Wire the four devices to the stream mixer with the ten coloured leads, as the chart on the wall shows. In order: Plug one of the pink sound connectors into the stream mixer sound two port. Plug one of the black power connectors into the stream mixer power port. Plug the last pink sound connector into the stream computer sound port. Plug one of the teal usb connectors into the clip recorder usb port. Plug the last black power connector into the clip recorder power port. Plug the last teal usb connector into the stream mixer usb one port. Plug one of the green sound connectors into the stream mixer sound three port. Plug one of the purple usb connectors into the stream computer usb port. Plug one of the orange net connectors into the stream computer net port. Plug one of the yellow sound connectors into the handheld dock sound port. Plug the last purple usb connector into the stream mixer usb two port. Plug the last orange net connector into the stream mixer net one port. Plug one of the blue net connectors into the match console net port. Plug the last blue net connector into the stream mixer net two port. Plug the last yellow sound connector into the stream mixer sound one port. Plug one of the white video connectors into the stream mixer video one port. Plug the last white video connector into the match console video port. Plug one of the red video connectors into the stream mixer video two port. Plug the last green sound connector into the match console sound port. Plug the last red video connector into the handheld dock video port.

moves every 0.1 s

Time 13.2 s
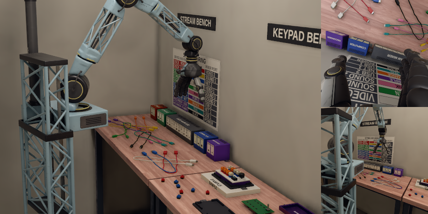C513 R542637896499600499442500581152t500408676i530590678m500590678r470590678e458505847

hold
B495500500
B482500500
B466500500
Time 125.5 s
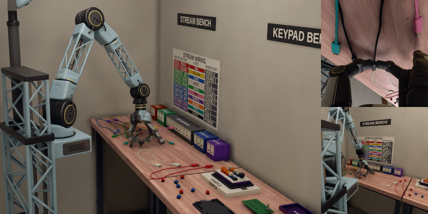C513 R477699889504596474599493487004t500485658i530610669m500513660r470608669e411537884

R500478500i500496502r500492505
R500483500i500498501r500492505
R500491500i500497502r500492504
Ri500495503
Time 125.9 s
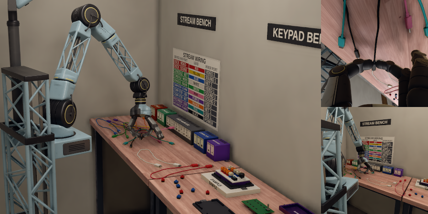C513 R477692889504596474599493487004t500485658i530606671m500513660r470599675e408534879

Ri500496502
Ri500499500r500498501
R501499500i500499500
R507496501500501502500i500497501
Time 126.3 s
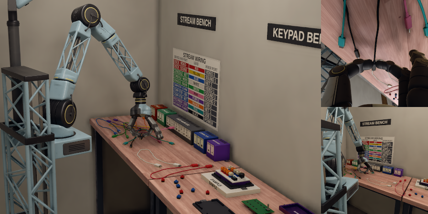C513 R477692889504596473599493487004t500485658i530601673m500513660r470595676e408534879

R514494502501499504500i500496502r500499500
R524493503501488505500i500496502
R530492504500474505500i500496502
R531494504500463503500
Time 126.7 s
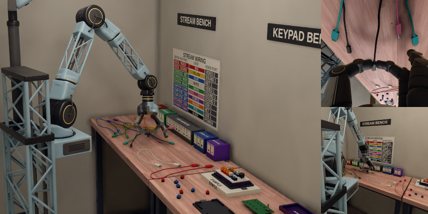C513 R487689890503597474599500511004t500485658i530597676m500513660r470594676e414535878

R529498503500456501500
R527499503500454499500
R527499503500453499500
R527500502500454499500
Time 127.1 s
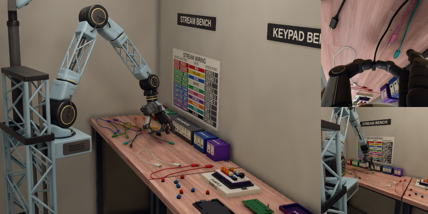C513 R499688892517597481572501570004t500485658i530596676m500513660r470594676e418534872

R527500501500455499500
R524499501500460499500
R521499502501464499500
R520499501501467500500
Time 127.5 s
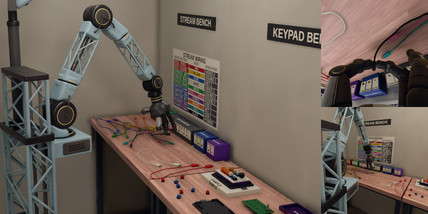C513 R509689893524597494523500597004t500485658i530596676m500513660r470594676e425533864

R519500501500470500500
R518500501500472499500
R518501502501472499500e516503482
R522505502501474500500e522507485
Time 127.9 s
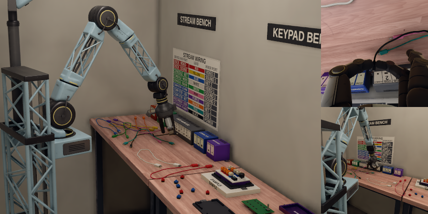C513 R517689894525597504482500598004t500485658i530596676m500513660r470594676e432534855

R528512505500476500500e532514486
R528515507500483500500e533516490
R521514505500491500500
R510508504
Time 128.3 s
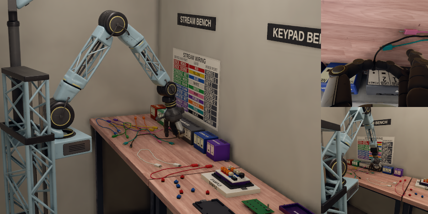C513 R526694896523597509462500593004t500485658i530596676m500513660r470594676e444539851

R503504502
hold
hold
hold
hold
